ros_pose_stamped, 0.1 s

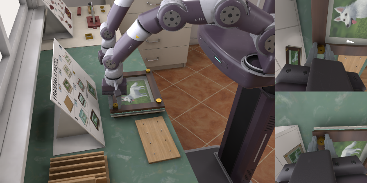R 516 -241 67, 0 -1 -100, -99 -11 0, 22. L 527 -9 67, 0 -1 -100, -98 18 -1, 22. Base. Camera 620 822 792, -17 -77 -62, -98 21 1
right_pose: {position: {x: 0.5161, y: -0.2415, z: 0.0674}, orientation: {x: 0.745, y: -0.667, z: 0.004, w: 0.001}}
right_gripper: {position: 0.0218}
left_pose: {position: {x: 0.5271, y: -0.0091, z: 0.0671}, orientation: {x: 0.640, y: -0.768, z: 0.006, w: 0.003}}
left_gripper: {position: 0.0220}
base: {forward: 0.0000, left: 0.0000, turn_left: 0.000}

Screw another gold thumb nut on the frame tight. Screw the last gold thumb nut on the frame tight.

right_pose: {position: {x: 0.5160, y: -0.2404, z: 0.0663}, orientation: {x: 0.597, y: -0.802, z: 0.003, w: -0.004}}
right_gripper: {position: 0.0000}
left_pose: {position: {x: 0.5268, y: -0.0081, z: 0.0661}, orientation: {x: 0.478, y: -0.879, z: 0.003, w: -0.002}}
left_gripper: {position: 0.0000}
